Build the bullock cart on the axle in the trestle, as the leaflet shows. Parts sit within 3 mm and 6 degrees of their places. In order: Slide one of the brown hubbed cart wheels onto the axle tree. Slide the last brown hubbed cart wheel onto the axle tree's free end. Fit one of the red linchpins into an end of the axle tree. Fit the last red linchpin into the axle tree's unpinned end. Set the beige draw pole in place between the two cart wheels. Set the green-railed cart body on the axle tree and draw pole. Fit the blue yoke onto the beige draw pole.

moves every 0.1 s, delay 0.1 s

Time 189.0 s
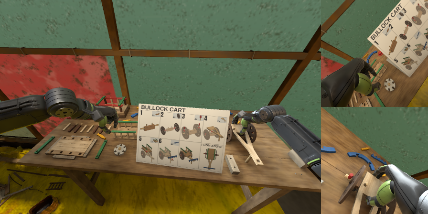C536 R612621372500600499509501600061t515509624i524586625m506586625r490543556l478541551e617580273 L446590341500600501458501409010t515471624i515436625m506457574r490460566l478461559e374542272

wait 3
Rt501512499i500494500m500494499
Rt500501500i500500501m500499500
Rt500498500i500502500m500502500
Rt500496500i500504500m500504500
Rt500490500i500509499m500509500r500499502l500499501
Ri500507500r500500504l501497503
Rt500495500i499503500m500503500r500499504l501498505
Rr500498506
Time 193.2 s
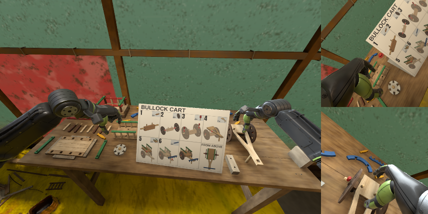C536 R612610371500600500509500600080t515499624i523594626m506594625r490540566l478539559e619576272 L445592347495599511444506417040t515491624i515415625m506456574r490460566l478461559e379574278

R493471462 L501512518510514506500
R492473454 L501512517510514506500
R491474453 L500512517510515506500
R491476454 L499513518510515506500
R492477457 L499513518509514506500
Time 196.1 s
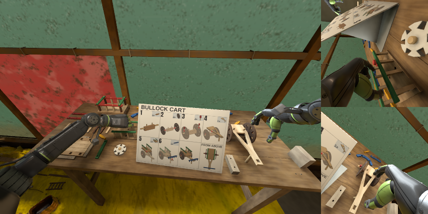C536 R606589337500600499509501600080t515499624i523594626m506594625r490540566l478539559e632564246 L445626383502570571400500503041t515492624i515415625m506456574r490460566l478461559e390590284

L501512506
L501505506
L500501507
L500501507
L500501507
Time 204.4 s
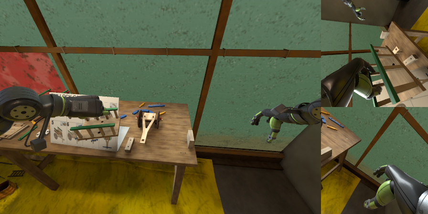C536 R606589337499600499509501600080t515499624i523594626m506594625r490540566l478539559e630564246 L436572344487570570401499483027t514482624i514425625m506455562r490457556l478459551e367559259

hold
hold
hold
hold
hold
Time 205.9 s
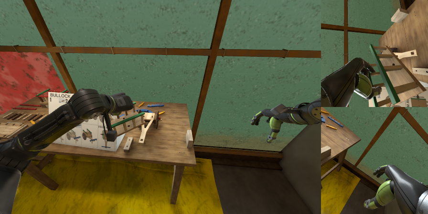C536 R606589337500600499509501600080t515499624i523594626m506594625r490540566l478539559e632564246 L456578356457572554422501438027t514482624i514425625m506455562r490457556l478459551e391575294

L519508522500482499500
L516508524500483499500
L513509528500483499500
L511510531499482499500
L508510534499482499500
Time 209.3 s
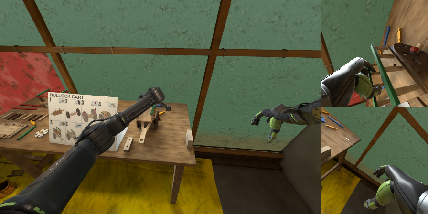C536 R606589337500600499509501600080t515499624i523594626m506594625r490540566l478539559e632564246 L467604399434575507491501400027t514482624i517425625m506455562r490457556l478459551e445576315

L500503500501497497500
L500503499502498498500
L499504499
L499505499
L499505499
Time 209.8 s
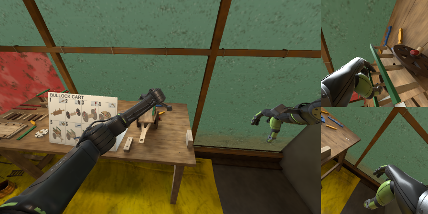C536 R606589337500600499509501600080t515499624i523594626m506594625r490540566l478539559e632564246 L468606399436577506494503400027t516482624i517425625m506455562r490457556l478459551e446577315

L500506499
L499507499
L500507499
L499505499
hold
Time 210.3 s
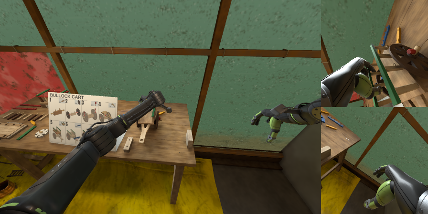C536 R606589337500600499509501600080t515499624i523594626m506594625r490540566l478539559e632564246 L467609399436577506495503400027t515482624i517425625m506455562r490457556l478459551e446579315

hold
hold
hold
hold
Lt505471492i501528492
hold
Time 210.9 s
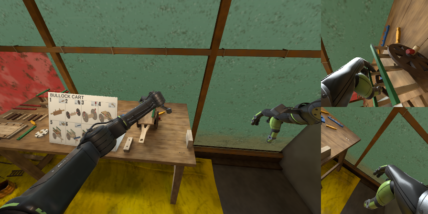C536 R606589337500600499509501600080t515499624i523594626m506594625r490540566l478539559e632564246 L467610399436577506495503400027t515482624i517425625m506455562r490457556l478459551e446579315

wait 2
Lt505477495i503521495
Lt502492499i501507499
Lt500501500i500499500
Lt500503500i500497500
L499500499t500505500i499495500
Lt501510500i500489500m500501505r500502503l500501501
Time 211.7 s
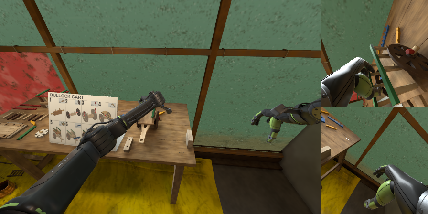C536 R606589337500600499509501600080t515499624i523594626m506594625r490540566l478539559e632564246 L468610399436577506494503400031t514485624i515423625m506455562r490457556l478459551e446579315

Lt500508500i500489500m500502507r500501503l501502505
Lt501503500i501490500m500502507r500502506l500501504
Lm500500506r500501503l500501503
Lm500500505l500500502
Lt500499500i500499499r500500502
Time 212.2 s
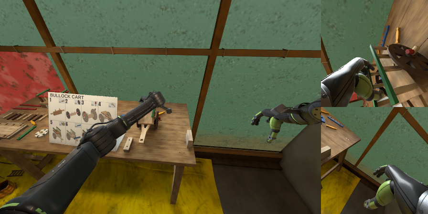C536 R606589337500600499509501600080t515499624i523594626m506594625r490540566l478539559e632564246 L468610399436577506495503400044t515493624i515410626m506457571r490459561l478460555e446579315

L500501499i500501499l501500502
L501501499r500500502
L502502499i500502500r500500502l500500502
L502502499i500503501r500500502l500500502
Li500503501r500500502
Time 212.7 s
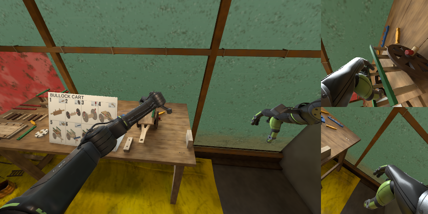C536 R606589337500600499509501600080t515499624i523594626m506594625r490540566l478539559e632564246 L468610399436577506495503400043t515492624i516411625m506457574r490459564l478461558e447579315

hold
Lr500501501
hold
R499500499500499500500 L500499498
R499499501501496498500 L506499498i499501500
R498499503502491497500 L512497497e510493503
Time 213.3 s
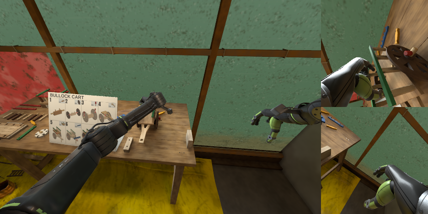C536 R606589337500600499508501600080t515499624i523594626m506594625r490540566l478539559e632564246 L469610399436577506495503400041t515492624i516414626m506457574r490460566l478461559e447579315

R498498505503487496500 L516489497
R498498506504484495500 L515481496499500499500
R498497507504482494500 L513471489499502497500
R498498507504482494500 L510465481500504494500
R498498507504483494500 L505467470501506490500
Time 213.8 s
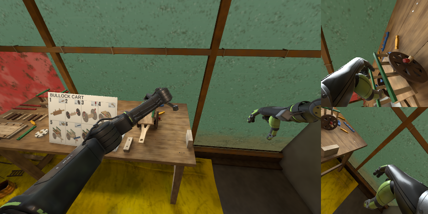C536 R605588341507600505483496598080t515499624i523594626m506594625r490540566l478539559e631565247 L477603396438578506493502400041t515491624i515415626m506457574r490460566l478461559e451575316

R497498507504483494500 L500474460501509487500
R497498507504483494500 L493484454501510486500
R498498507503482494500 L489491451501510486500
R499498507503482494500 L487496451501510486500e457522483
R498498507504483494500 L485497452501510486500e458520480
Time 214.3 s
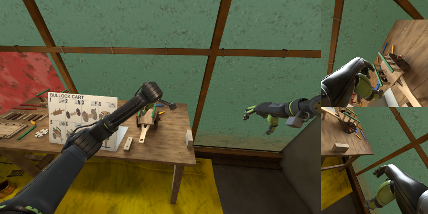C536 R605587345514598516451493587080t515499624i523594626m506594625r490540566l478539559e630566250 L478591376459589517478509403041t515491624i515415626m506457574r490460566l478461559e432583312

R498498507504483494500 L479496453500510486500e456519476
R499498507504482494500 L471496455500510486500
R499498507504482494500 L462496461500508488500
R499498506504483494500 L456496469500507490500
R499498506504483494500 L451496477500505492500
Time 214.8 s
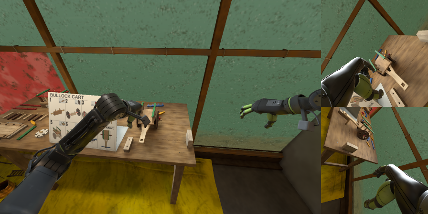C536 R605586350517594528425494565080t515499624i523594626m506594625r490540566l478539559e629568255 L466589352486596524464518408041t515491624i515415626m506457574r490460566l478461560e407592298

R499498507503483494500 L448496482500504494500
R499499506502486495500 L448496486500504495500
R499500504502490497500 L451496488500503496500
R500500501502495498500 L460497490500502497500
L471498492500502498500
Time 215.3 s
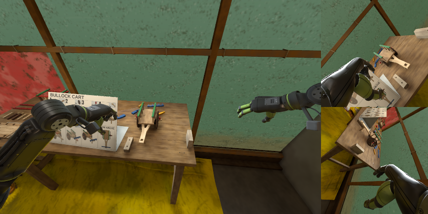C536 R605585354517591538409499542080t515499624i523594626m506594625r490540566l478539559e627570261 L441586343499597525459523412041t515491624i515415626m506457574r490460566l478461560e381589271

R500500499500500500500 L485499496
hold
hold
hold
hold
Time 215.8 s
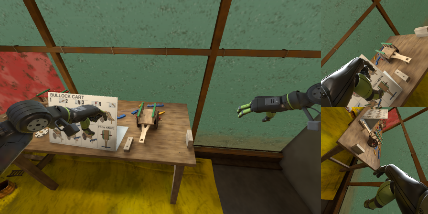C536 R605585354517591539409499541080t515499624i523594626m506594625r490540566l478539559e626570261 L433586341501597526458524413041t515491624i515415626m506457574r490460566l478461560e376586263

hold
hold
R499501500 L500501499
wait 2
R500500499
hold
B503501503
B510505513
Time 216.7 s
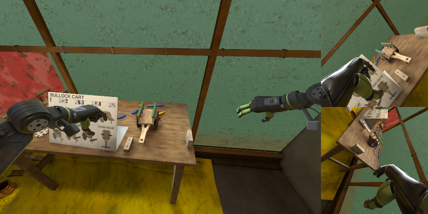C536 R604585354517591539409499541080t515499624i523594626m506594625r490540566l478539559e626570261 L433586341501597525458524413041t515491624i515415626m506457574r490460566l478461560e377586263

B521509528
B531514543
B540519554
B547523563
B551525568
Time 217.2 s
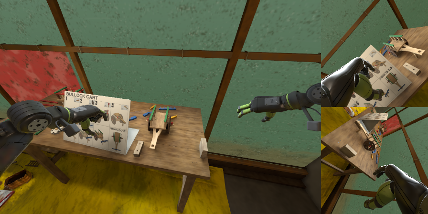C536 R604585355516591539409499541080t515499624i523594626m506594625r490540566l478539559e626570261 L433586341501597526458524413041t515491624i515415626m506457574r490460566l478461559e376586264

B553526572
B553526572
B550524568
B545522562
B538518552
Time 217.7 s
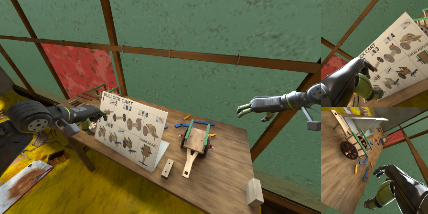C536 R604585354516591539409499541080t515499624i523594626m506594625r490540566l478539559e626570260 L433586341501597525458523412041t515491624i515415626m506457574r490460566l478461560e376586262

B530514541
L501499497 B520509527
B509504513
hold
hold
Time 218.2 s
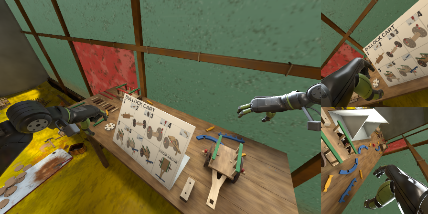C536 R604585354517591538409500541080t515499624i523594626m506594625r490540566l478539559e627570259 L433586341501597525458523412041t515491624i515415626m506457574r490460566l478461560e377586262

hold
hold
hold
hold
hold
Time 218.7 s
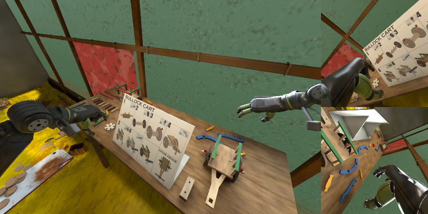C536 R604585354517591539409499541080t515499624i523594626m506594625r490540566l478539559e626570261 L433586341501597525458523413041t515491624i515415626m506457574r490460566l478461559e377586263

hold
Rt500498500i498503500m499489498
Rt500494500i495507500m499468487
Rt500491499i493509499m500454464
Rt500492499i494507498m501464458
Rt501495499m501483469
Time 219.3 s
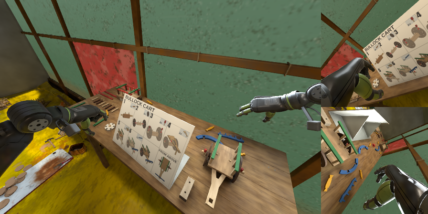C536 R604585354517591539409499541073t515493624i519602625m505561610r490540566l478539559e626570261 L433586341501597525458524413041t515491624i515415626m506457574r490460566l478461560e377586263

hold
Rt500499500m500498493
Rm500500495
R500504501t500510501i500491501
R501513505t500514501i500488501m500500498
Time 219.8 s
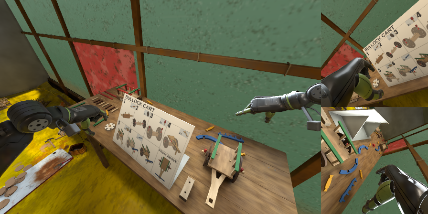C536 R604585354517591539409499541072t515488623i515605624m506543576r490540566l478539559e626570261 L433586341501597525458524413041t515491624i515415626m506457574r490460566l478461560e377586263

R501524509t500513501i500492501
R502535513i500495500
R503542515t500498500i500495501r500500499
R502544515t500492498i500498500r499500500
R502544514t500499499i500498500r499500500
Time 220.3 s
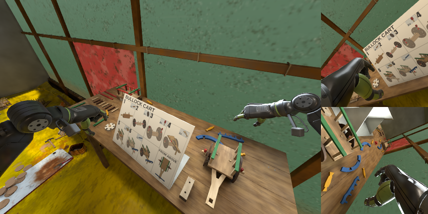C536 R605599360516591539409499541051t515502625i515592626m506543574r490540566l478539559e624575263 L433586341501597525458524413041t515491624i515415626m506457574r490460566l478461560e377586263

R502545514t500511500i500490500m500500498r500500499l501500499
R502545514t500503500i500501500m501500500r501500500l501500500
R502543513500501499500t500501500m500500501
R502537510m500500501r500500501l500500501
R501528507
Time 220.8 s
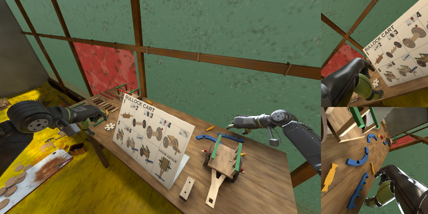C536 R606624368517591538409499541048t515503625i515590626m506543574r490540566l479539559e618584269 L433586341501597525458524413041t515491624i515415626m506457574r490460566l478461559e377586263

R500519504
R500509501
R500502500
hold
hold
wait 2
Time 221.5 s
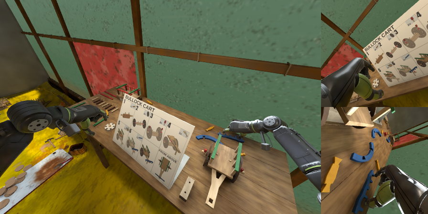C536 R606632371517591538409500542050t515503625i515592626m506543574r490540566l479539560e614588271 L433586341501597525458524413041t515491624i515415626m506457574r490460566l478461559e377586263

R501499499
hold
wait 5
R501508502
R502516504
R502517504
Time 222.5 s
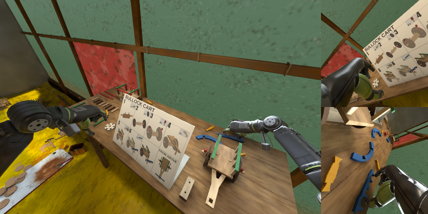C536 R607633371517591539409500542050t515503625i515592626m506543574r490540566l479539560e614588271 L433586341501597525458524413041t515491624i515415626m506457574r490460566l478461560e377586263

R502512503
R501506502
R500502500t500499500
Rt500504500i500495500m500500499r500500499l500500499
Rt500509500i500490500m500500497r500500497l501500497
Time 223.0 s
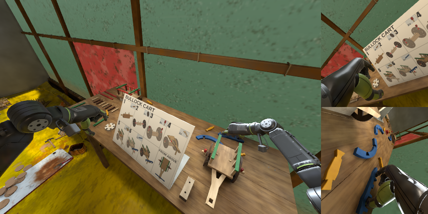C536 R608639373517591539409499542050t515502625i515592626m506543574r490540566l479539560e611589274 L433586341501597525458524413041t515491624i515415626m506457574r490460566l478461559e377586263

Rt501515500i501485500
Rt502525498i502476498m500500497r500500497l501500497
Rt502529495i502472495m500500497r500500497l501500497
Rm500500497r500500497
Rt503529494i503470494m500500497r500500497l500500498
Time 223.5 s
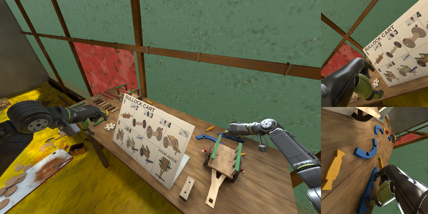C536 R608638373517591539409499542037t514511625i515583626m506543570r490540562l479539556e612589274 L433586341501597525458524413041t515491624i515415626m506457574r490460566l478461560e377586263

Rm500500497r500500497l500500498
Rt503529495m500500497l500501498
R500500500i503471494m500500497r500501497
R500495500
R500487500500501500500m500501498l500501499e506492499
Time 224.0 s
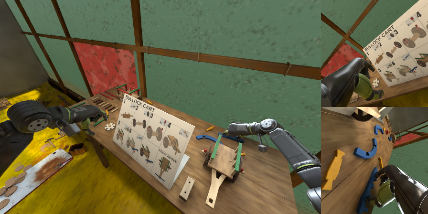C536 R608638373517591539409499542037t515511624i515583625m506544565r490540558l479540553e611589274 L433586341501597525458524413041t515491624i515415626m506457574r490460566l478461560e377586263

R500476499498504501500
R499469498496507503500r499501499l500501499
R497463498495511505500
R496461496493513505500
R495459494493514506500m500501499r500502499l500501499
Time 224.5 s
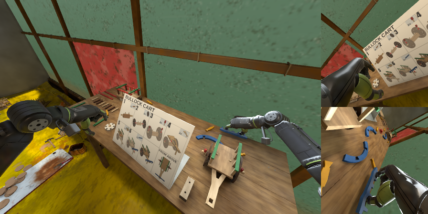C536 R607625372517593532414499551038t515511624i515582625m506545563r490542556l479541551e615584273 L433586341501597525458523413041t515491624i515415626m506457574r490460566l478461560e377586263

R494459493492515506500
R495458493492515507500
R494458493492515507500
R494458492492515506500
R495460492492515506500
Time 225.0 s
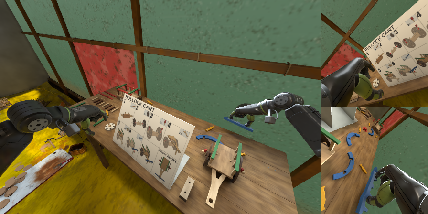C536 R604603368513598514431499573038t515511624i515582625m506545563r490543556l478542550e618575274 L433586341501597525458523413041t515491624i515415626m506457574r490460566l478461560e377586263

R496468494494512505500
R497476496495509504500
R498488497497505502500
hold
R500500499
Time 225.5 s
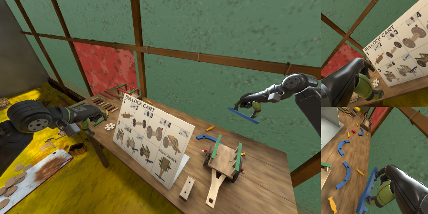C536 R602588365507600501447503585038t515511624i515582625m506545563r490543556l478542550e618568277 L433586341501597525458524413041t515491624i515415626m506457574r490460566l478461560e377586263

hold
hold
B499504497
B497510491
B496518484
B494526477
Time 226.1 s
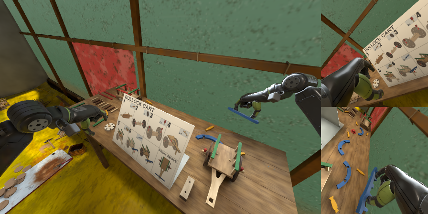C536 R602588365506600501447503585038t515511624i515582625m506545563r490543556l478542550e617568276 L433586341501597525458523412041t515491624i515415626m506457574r490460566l478461560e376586263

Rt501529494 B493533471
B491539465
B490545461
B490550456
B489555451
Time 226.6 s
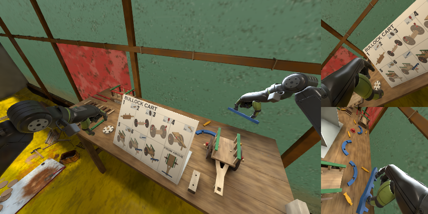C536 R602588365507600501447503585038t514511624i515582625m506545563r490543556l478542550e617568277 L433586341501597525458523413041t515491624i515415626m506457574r490460566l478461559e376586263

B488560447
B488562446
B488565443
B487567441
B487568440
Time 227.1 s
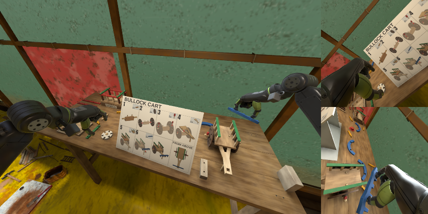C536 R602588365507600501447503585038t514511624i515582625m506545563r490543556l478542550e618568277 L433586341501597525458524413041t515491624i515415626m506457574r490460566l478461560e376586263

B487567441
B487566442
B487565443
B488561446
R500501500 B489558449
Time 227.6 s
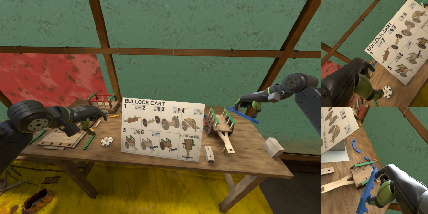C536 R602588365507600501447503585038t514511624i515582625m506545563r490543556l478542550e618568277 L433586341501597525458524413041t515491624i515415626m506457574r490460566l478461560e377586263

B489554453
B490550456
B491543461
B492537467
B493531473
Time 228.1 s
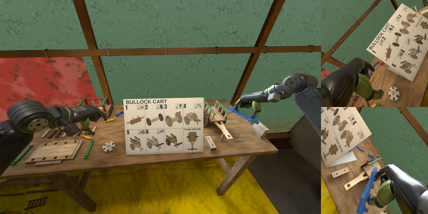C536 R602588365507600501447503585038t514511624i515582625m506545563r490543556l478542550e618568277 L433586341501597525458524413041t515491624i515415626m506457574r490460566l478461560e377586263

B494524479
B496517485
B498509492
hold
hold
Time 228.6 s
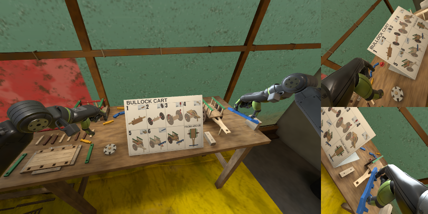C536 R602588365507600501447503585038t514511624i515582625m506545563r490543556l478542550e618568277 L433586341501597526458524413041t515491624i515415626m506457574r490460566l478461559e377586263

Rt503529495
hold
hold
R498500500501504502500
R498501500501509505500
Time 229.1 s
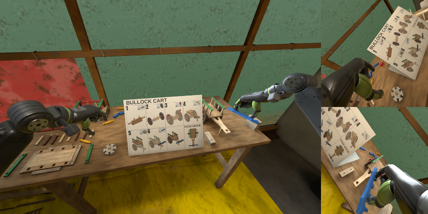C536 R602588365507600501447503585038t514511624i515582625m506545563r490543556l478542550e618568277 L433586341501597525458524413041t515491624i515415626m506457574r490460566l478461560e376586263

R497504500502512508500
R496506500503514509500
R496508499503516509500
R497508499502516510500
R497509500502516510500
